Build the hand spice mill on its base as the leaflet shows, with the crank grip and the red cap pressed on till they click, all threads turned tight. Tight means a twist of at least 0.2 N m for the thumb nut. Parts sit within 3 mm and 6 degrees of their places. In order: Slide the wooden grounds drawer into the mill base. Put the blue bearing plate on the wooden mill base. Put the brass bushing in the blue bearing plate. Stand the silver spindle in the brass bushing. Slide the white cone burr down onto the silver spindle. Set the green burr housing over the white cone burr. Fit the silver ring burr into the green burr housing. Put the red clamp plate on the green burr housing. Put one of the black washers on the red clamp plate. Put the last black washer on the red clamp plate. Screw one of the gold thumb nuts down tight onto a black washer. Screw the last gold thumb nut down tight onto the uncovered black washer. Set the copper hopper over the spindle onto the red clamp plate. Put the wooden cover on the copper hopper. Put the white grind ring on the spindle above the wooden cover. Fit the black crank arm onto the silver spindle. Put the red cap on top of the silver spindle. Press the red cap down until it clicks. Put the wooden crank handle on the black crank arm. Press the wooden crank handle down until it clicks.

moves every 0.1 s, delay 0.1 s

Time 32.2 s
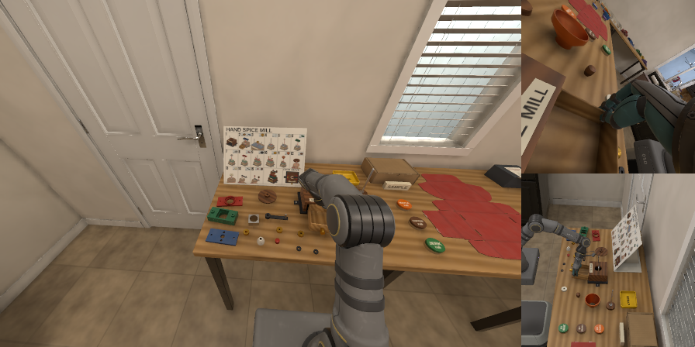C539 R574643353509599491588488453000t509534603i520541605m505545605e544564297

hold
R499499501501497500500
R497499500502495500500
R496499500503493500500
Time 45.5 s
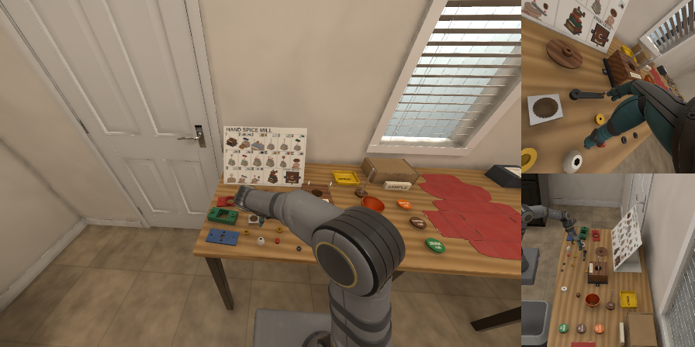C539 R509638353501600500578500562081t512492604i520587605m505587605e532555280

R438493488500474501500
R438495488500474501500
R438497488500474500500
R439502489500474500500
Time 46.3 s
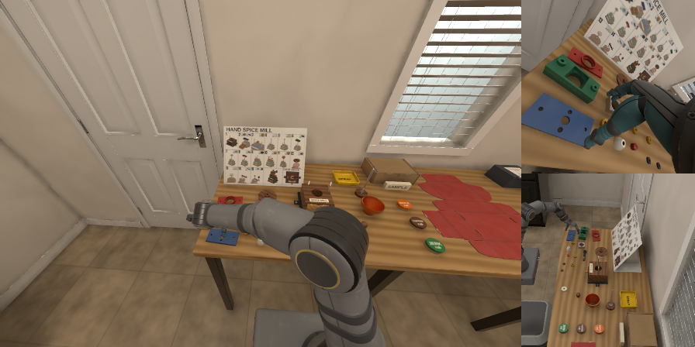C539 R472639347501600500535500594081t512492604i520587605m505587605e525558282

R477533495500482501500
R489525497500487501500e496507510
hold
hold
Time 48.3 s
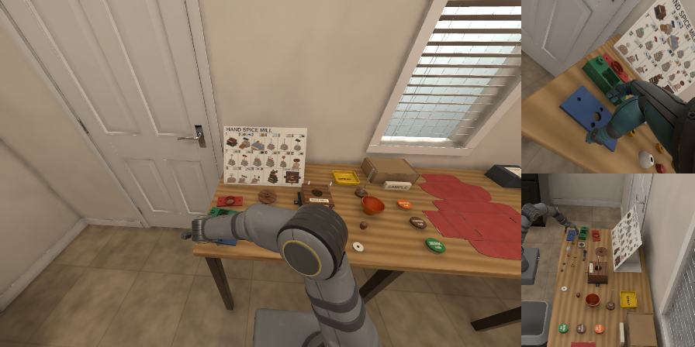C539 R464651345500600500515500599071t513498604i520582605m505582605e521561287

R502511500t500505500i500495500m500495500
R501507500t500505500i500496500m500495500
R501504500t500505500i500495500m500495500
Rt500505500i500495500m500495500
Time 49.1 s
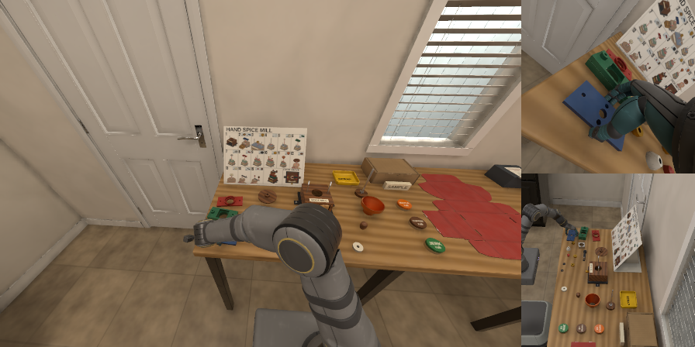C539 R464655345500600501515499599055t513505604i520572605m505573605e520563288

Ri500502500m500495500
Rt500501500i500499500m500499500
Rt501514500i500493500m500494500
Rt501526497i499487499m500488498
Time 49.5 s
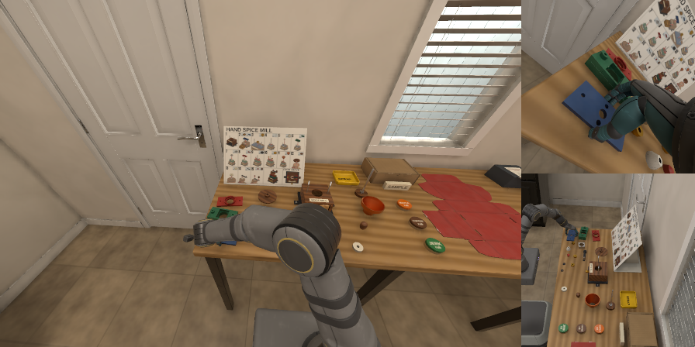C539 R464655346500600500515500599055t513505604i520573605m505572605e519563288

Rt502534493i499483498m500483496
hold
Rt502534492i499483498m499482496
hold
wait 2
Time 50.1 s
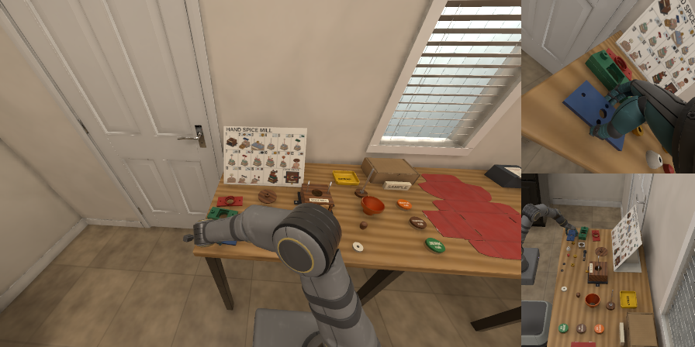C539 R464655345500600500516500599050t513508605i520571605m505570605e520563288

R502493500
R506485502
R517474507500499499500
R530467513
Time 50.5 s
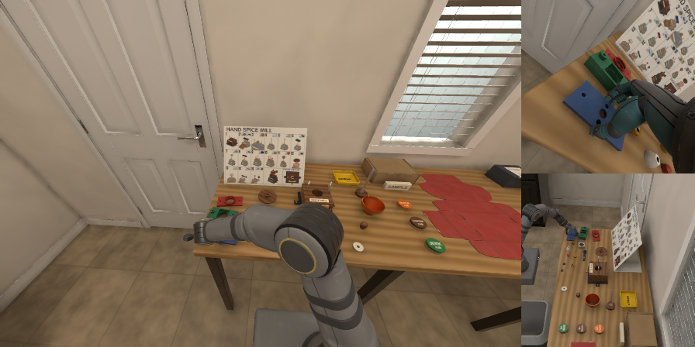C539 R465653345500600500516500599050t513508605i520571605m505570605e520562287

R544463519500499500500
R554462524500499500500
R561464526500498500500
R564466528
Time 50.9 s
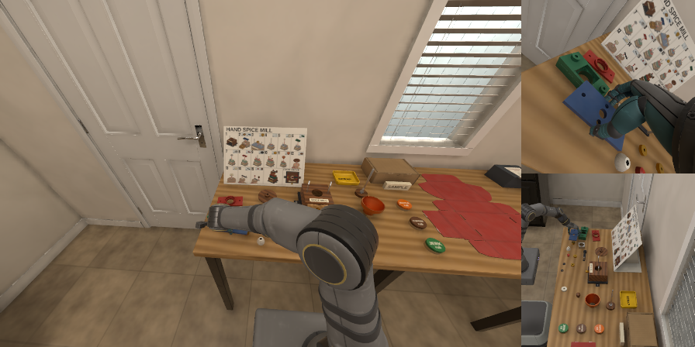C539 R477642351500600500514500599050t513508605i520571605m505570605e528557282

R566468528
R567469529500499500500
R568470529500499500500
R568471529
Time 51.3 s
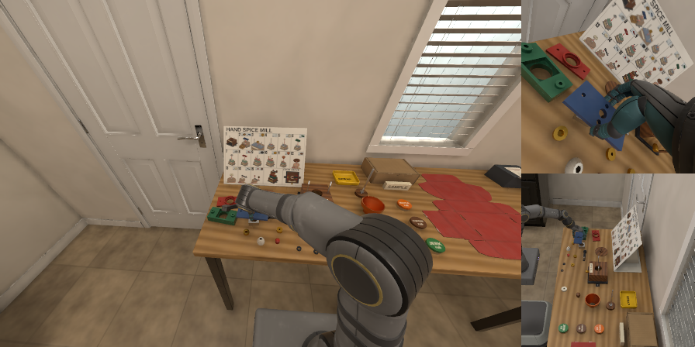C539 R497633359500600499513501599050t513508605i520571605m505570605e536553275

R568472530501498500500
R568474530
R569475530
R570476530
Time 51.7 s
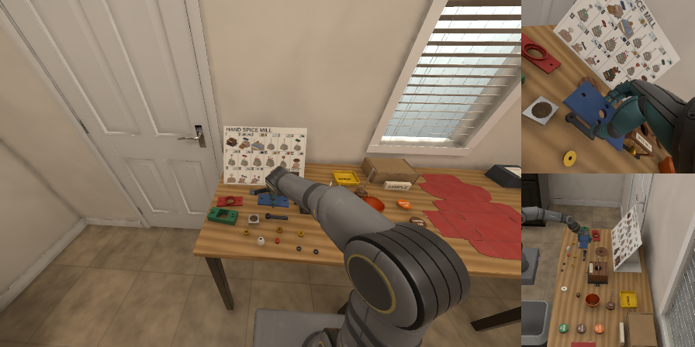C539 R517625368500600500511500599050t513508605i520571605m505570605e540552272

R570477530500499499500
R570479530500498499500
R570481530
R570484530500498500500
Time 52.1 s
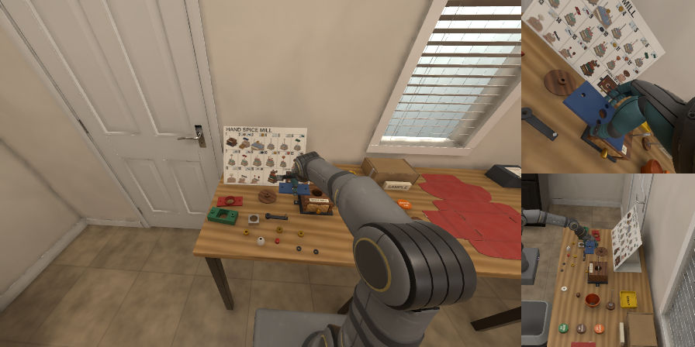C539 R537618377500600500510500599050t513508605i520571605m505570605e544552274

R569488529
R564493527
R552501522501499500500
R538507516
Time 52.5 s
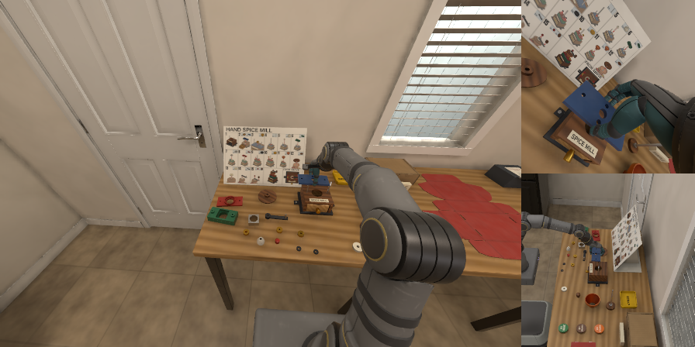C539 R555615385500600499509501600050t513508605i520571605m505570605e547555281

R523508509
hold
hold
hold
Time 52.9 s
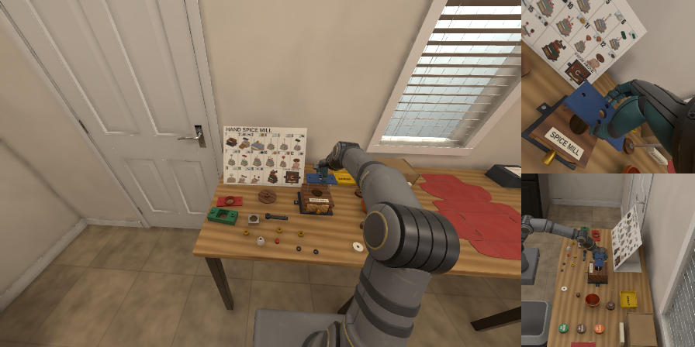C539 R562617388500600500508500600050t513508605i520571605m505570605e551558285

R500500500
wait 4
R499500499
hold
hold
hold
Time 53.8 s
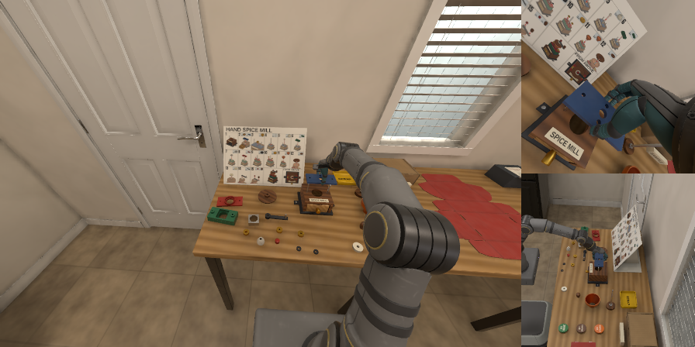C539 R562617388500600500508500600050t513508605i520571605m505570605e551558285

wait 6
R501500500499499500500
R501502500499498501500
R502504500
R501505500
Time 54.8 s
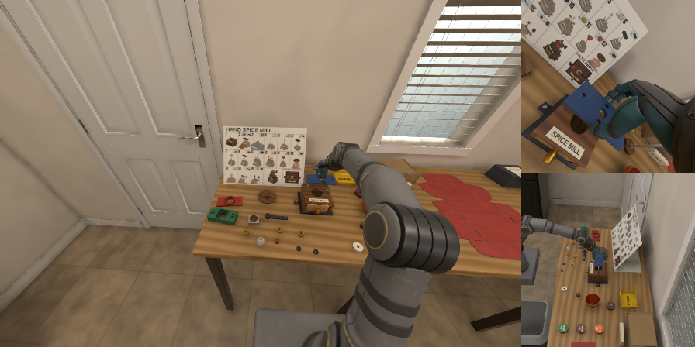C539 R562618388500600500507500600050t513508605i520571605m505570605e551558285

R501505500
R500506500
R500507500
R501507500
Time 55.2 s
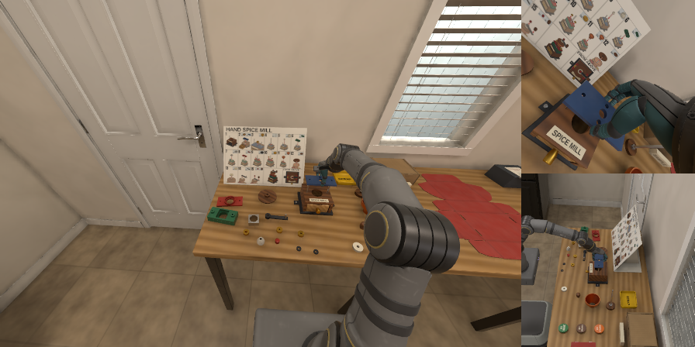C539 R562619388499600499507501600050t513508605i520571605m505570605e552558286

R501507500
R501507500
R500507500
R500508500
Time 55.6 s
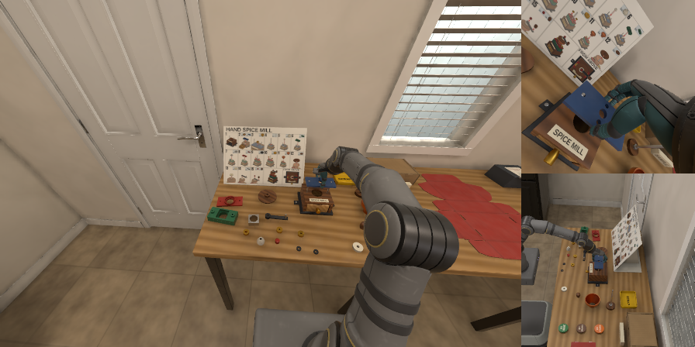C539 R562622388499600499507501600050t513508605i520571605m505570605e552559286

R500508500
R500508500
R501507500
R500507500
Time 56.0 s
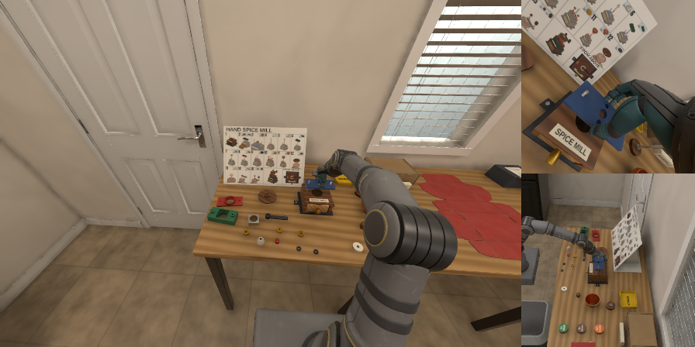C539 R562624388499600499507501600050t513508605i520571605m505570605e552559287

R501507500
R500507500
R501508500
R500508500
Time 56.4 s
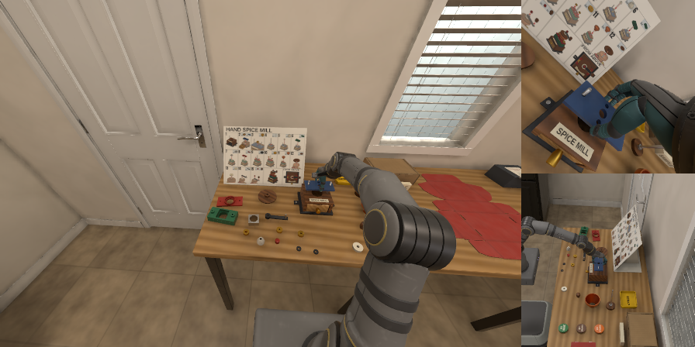C539 R562627388499600499507501600050t513508605i520571605m505570605e553559287

R501508500
R500508500
R501507500
R500507500
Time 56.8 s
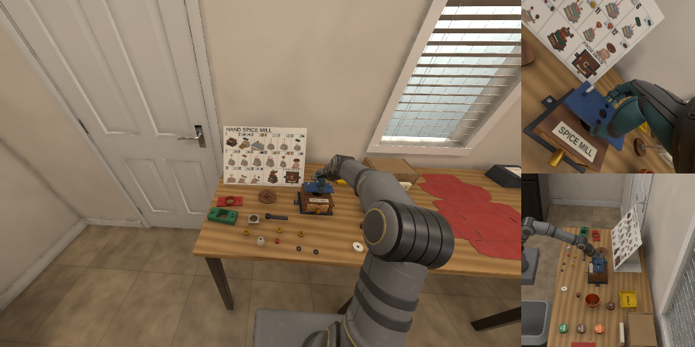C539 R562629388499600499507501600050t513508605i520571605m505570605e553560288

R500507500
R500508500
R501508500
R501508500
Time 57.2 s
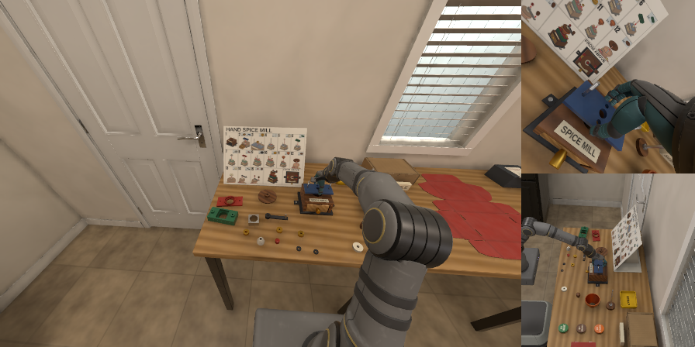C539 R562632388499600499507501600050t513508605i520571605m505570605e553560288

R501507500
R500507500
R500507500t501533492i498482498m501482496
R500508500
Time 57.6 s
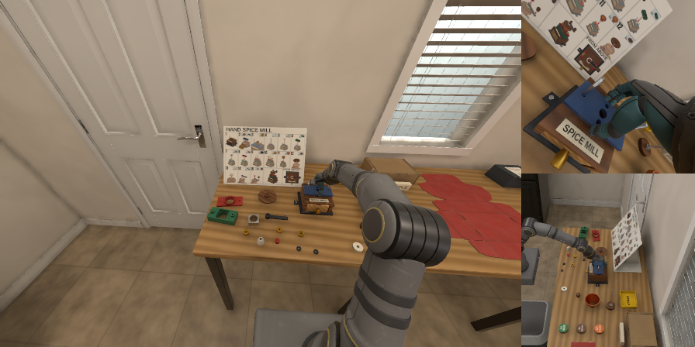C539 R562634388499600499507501600050t513508605i520571605m505570605e553561289

R500507500
hold
hold
hold
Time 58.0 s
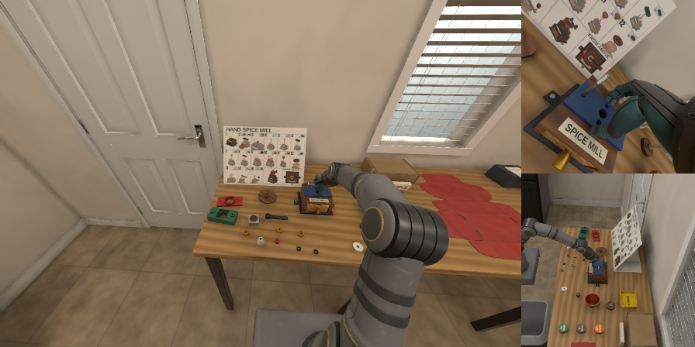C539 R562636388499600500507500600050t512508605i519570606m506570605e554561290

Rt502527494i499486498m499486497
Rt501511499i500495499m500495499
Rt500499500i500501500m500501500
Rt500499500
Rt499499500i500502500m500502500
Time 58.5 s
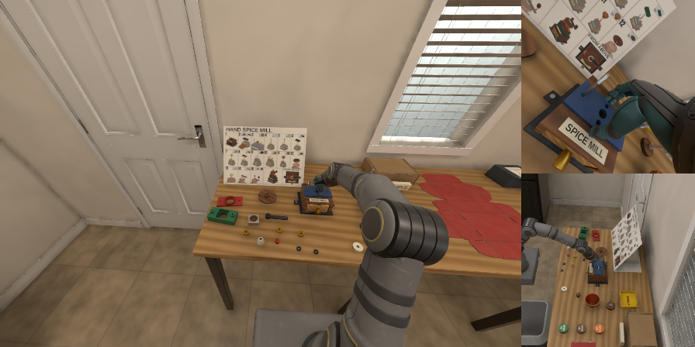C539 R562636388499600500507500600053t512505604i519571605m506571605e554561290

Rt500499500i500502500m500502500
Rt500495500i500505500m500505500
Rt500492499i500509500m500511500
Rt500494500m500512500
Rt500498500i500504500m499510500
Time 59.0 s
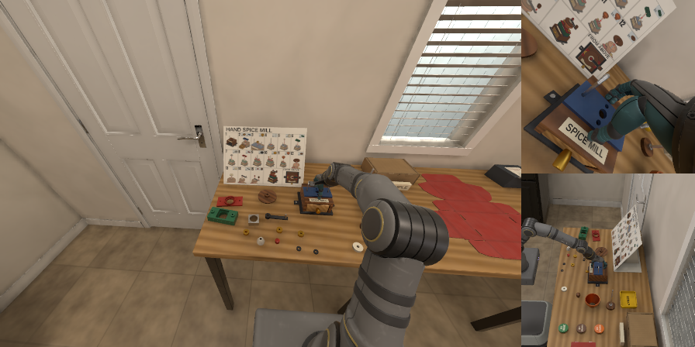C539 R562636388499600500507501600067t512499604i519579605m506579605e554561290

R501500500i501499500m499506500
R501495500
R501489500500501500500t501501500m499501500
R501484500500502500500m500497500
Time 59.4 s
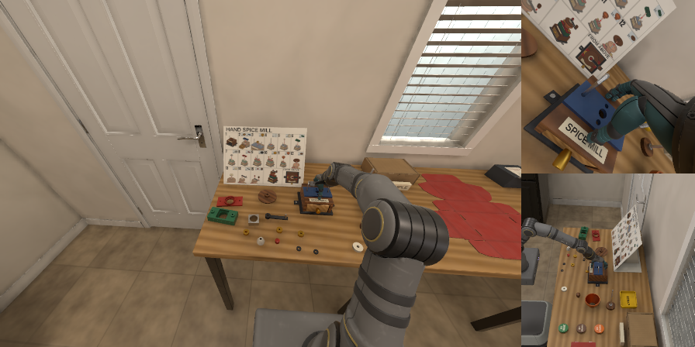C539 R562636388499600499507501600072t512498604i520580605m505586605e554561290

R500482500500503500500m500494500
R500486500500503500500
Rm500496500
hold
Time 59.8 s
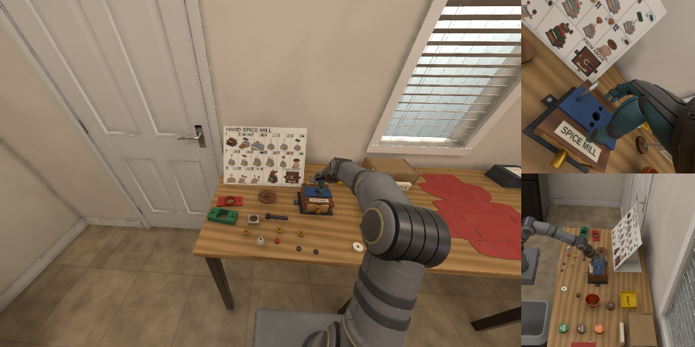C539 R562631388499600500509500600068t513499604i520579605m505581605e552560288

hold
hold
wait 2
R505494490500504500500t500506500i500496500m500495500
R506489479500508500500
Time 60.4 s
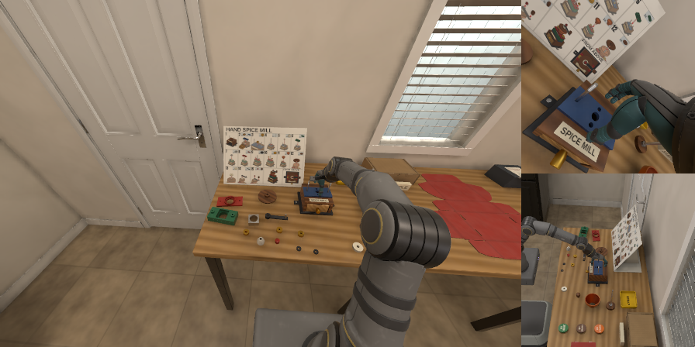C539 R562631388499600500510501599067t513499604i520579605m505579605e552560288

R498484464500513500500t500506500i500495500m500495500
R484483454500516500500t500505500i500495500m500495500
R467486449500519500500i500495500
R454491450500521500500t500508500m500496500
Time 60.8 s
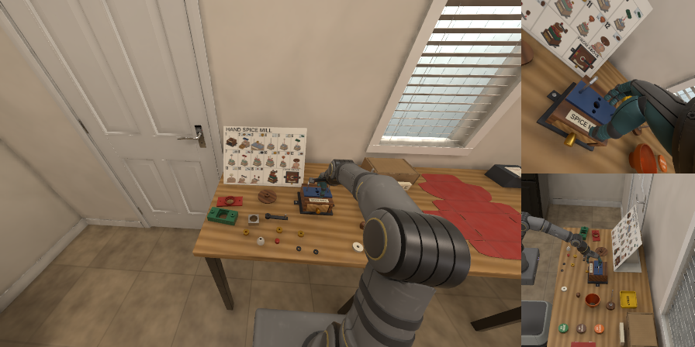C539 R561626378499600500523500597054t513507604i520573605m505573605e548555280

R445496454500521500500t500501500m500499500
R441500458500522500500
R438504462500522500500
R436507465500522500500
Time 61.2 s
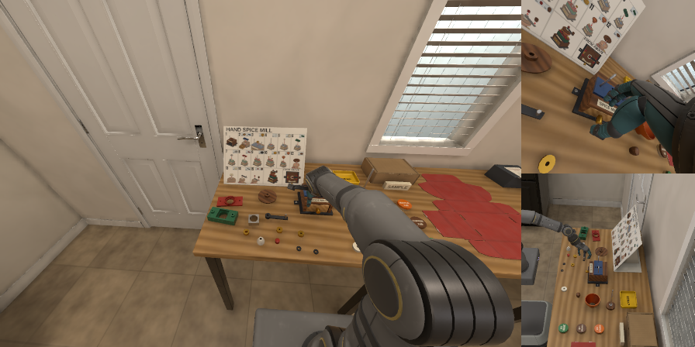C539 R547625364499600500543500590049t513509604i520571605m505571605e543551267

R435510468500522500500
R434512471500522500500
R433516474500522500500
R433519477500522500500
